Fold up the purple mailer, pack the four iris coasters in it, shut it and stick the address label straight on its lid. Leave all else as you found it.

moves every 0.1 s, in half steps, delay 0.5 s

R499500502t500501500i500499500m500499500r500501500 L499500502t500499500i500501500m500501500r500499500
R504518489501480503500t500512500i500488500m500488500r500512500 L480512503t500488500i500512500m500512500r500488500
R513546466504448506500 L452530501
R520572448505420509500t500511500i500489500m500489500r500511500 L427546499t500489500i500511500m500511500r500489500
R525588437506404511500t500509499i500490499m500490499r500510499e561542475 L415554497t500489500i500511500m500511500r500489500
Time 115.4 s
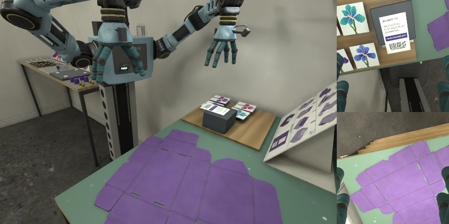C527 R464531373500600500577500564112t519434631i519566631m481566631r481434631e391490395 L553530427500600500423500436112t519566631i519434631m481434631r481566631e537489501

R526594433506398513500t500506501i500491501m500491501r500509501e566544479 L409558497t500489500i500511500m500511500r500489500
R526594433506396513500t500504500i500496500m500496500r500504500e569548482 L408558498t500489500i500511500m500511500r500489500
R526594435505396510500t500506500i500491500m500491500r500509500e571552483 L408558500t500489500i500511500m500511500r500489500
R526596435505396510500t500513499i500481499m500481499r500519499e574556486 L408558500t500489500i500511500m500511500r500489500
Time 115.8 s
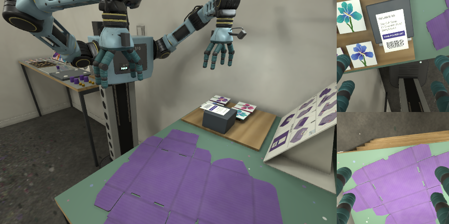C527 R465537368497600502561500579093t519446631i519555632m481555632r481445632e395494392 L547534427501600500423501436094t519554631i519445631m481445631r481555631e537489502

R526596435505396510500t500503500i500495500m500495500r500505500e572560492 L408558498t500489500i500511500m500511500r500489500
R526594435504396512500t500496500i500506500m500506500r500494500e576562498 L408558498t500488500i500511500m500511500r500489500
R520576448503416510500e564552501 L427546499t500488500i500512500m500512500r500488500
R512546470500448506500 L454528501t500494500i500511500m500511500r500489500
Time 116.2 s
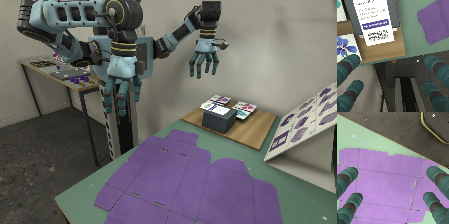C527 R470553357489599502507498600078t519452632i519547632m481547632r481453632e406501389 L532544426501600500423501436069t519542631i519456631m481456631r481544631e537488503

R504520489499476502500i500504499m500504499r500496499 Lt500495500i500506500m500506500r500494500
Lt500498499i500502499m500502499r500498499
Lt500494498i500506498m500506498r500494498
Lt500499500i500502500m500502500r500498500
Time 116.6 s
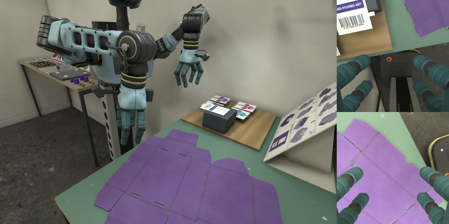C527 R474568346482598498452493587074t519454631i519544632m481544632r481456632e418511388 L518554425501600500423501436043t519528632i519469632m481469632r481531632e535488499

R499496502 L499498502i500502500m500502500r500498500
R499488502e506492502 L499488502e499488497
R499470504e506474502 L499472504t500501500e499472497
R499452504e506458502 L499452504e499456497
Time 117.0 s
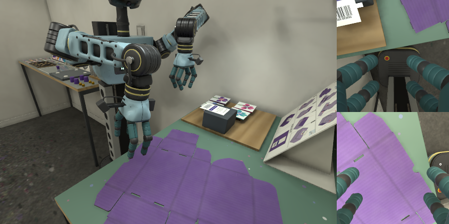C527 R474570344482598496443493582079t519452631i519548631m481548631r481452631e420513388 L515555425500600500423500436032t519523631i519475631m481475631r481525631e534488499

R499438504e506448502 L499438504e498448499
R499434504e506448502 L501434503e498446499
R499440502e506450502 L501440503e499448497
R499444502e506452500 L499444502e500450496
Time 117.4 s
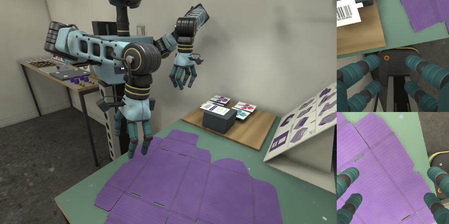C527 R475569344482598496443493582080t519452631i519548631m481548631r481452631e420511388 L515554425500600500423500436030t519523631i519477631m481477631r481523631e534486499

R499452502e506452500 L499452502e501450496
R499464504e504458500 L499464502e502456494
hold
hold
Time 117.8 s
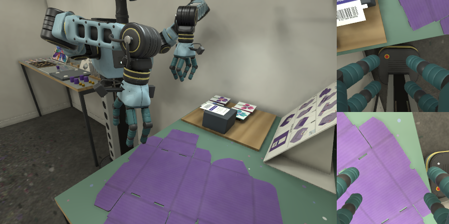C527 R474559344482598496443493582080t519452631i519548631m481548631r481452631e420502388 L515543425500600500423500436030t519523631i519477631m481477631r481523631e534477499

hold
hold
hold
B503494503
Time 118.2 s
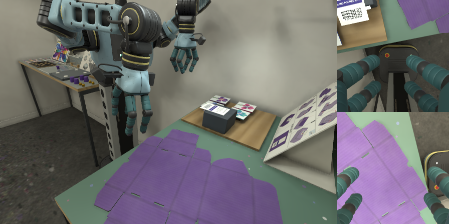C527 R475552344482598496443493582080t519452631i519548631m481548631r481452631e420494388 L515537425500600500423500436030t519523631i519477631m481477631r481523631e534469499

B508484510
B514473517
B520462522
B525454527
B528449531
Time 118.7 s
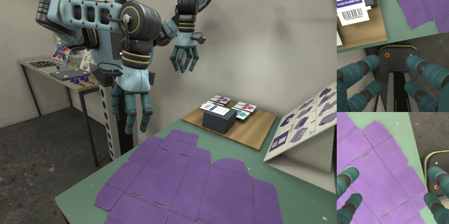C527 R475552344482598496443493582080t519452631i519548631m481548631r481452631e419494387 L515537425500600500423500436030t519523631i519477631m481477631r481523631e534469498

B529447532
B528448531
B526451529
B523457526
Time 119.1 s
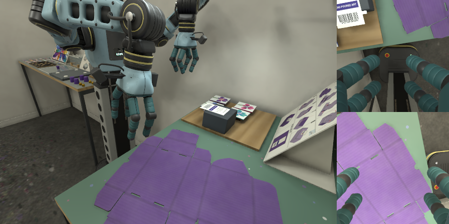C527 R478552333482598495439493579080t519452631i519548631m481548631r481452631e421494370 L514537416500600500427500432030t519523631i519477631m481477631r481523631e527469488

B518466521
R500496506 B512477514
B506489506
hold
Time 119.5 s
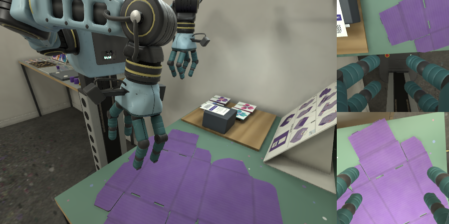C527 R484552313483598493431493572080t519452631i519548631m481548631r481452631e424494345 L512537399500600500434500425030t519523631i519477631m481477631r481523631e519469473

hold
hold
hold
hold
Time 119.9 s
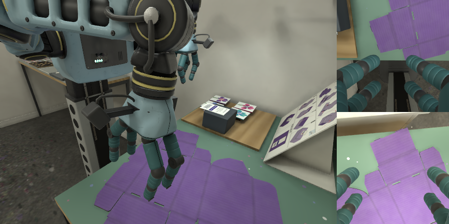C527 R489553302483598493427493568080t519452631i519548631m481548631r481452631e426494334 L512537390500600501438501422030t519523631i519477631m481477631r481523631e515469467

hold
hold
hold
hold
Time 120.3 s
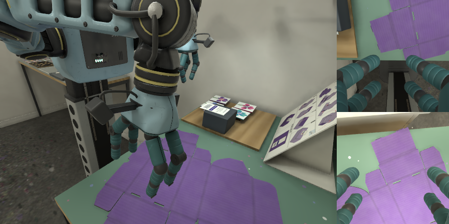C527 R489552303483598492427493569080t519452631i519548631m481548631r481452631e426494334 L512537391500600500438500422030t519523631i519477631m481477631r481523631e515469466

hold
hold
L496500500499498502500
L484504496494490509500
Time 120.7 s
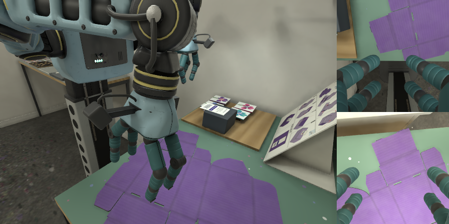C527 R489552302483598492427493568080t519452631i519548631m481548631r481452631e426494334 L512537390500600500438500422030t519523631i519477631m481477631r481523631e515469466

L466510489490478520500
L445514476486462535500
L423512466483442554500
L406504455482422573500
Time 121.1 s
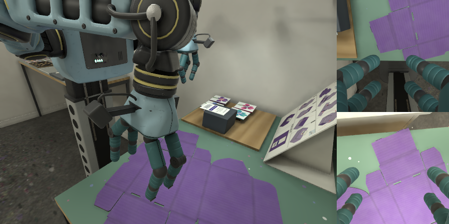C527 R489552302483598492427493568080t519452631i519548631m481548631r481452631e426494334 L512537390500600500438500422030t519523631i519477631m481477631r481523631e515469466

L395490444488402592500
L396468436497384611500
L409444426511368631500
L438424422527358650500e546576537
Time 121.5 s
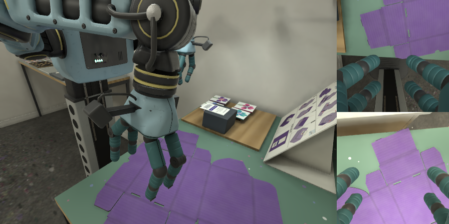C527 R489552302483598492427493568080t519452631i519548631m481548631r481452631e426494334 L506539388488599494450489414030t519523631i519477631m481477631r481523631e518472467

L477412420545352670500e545586539
L527416425560352687500e542592546
L576432433573356703500e535592548
L617464449581364714500e528590554
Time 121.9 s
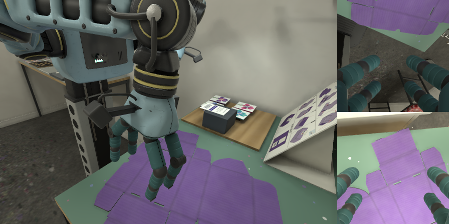C527 R489552302483598492427493568080t519452631i519548631m481548631r481452631e426494334 L488536377450581470515474405030t519523631i519477631m481477631r481523631e523479470

L646506471583372721500e521588556
L658552497580378723500e515586562
L656596524578384717500e509586559
L637624551571386708500e503576559
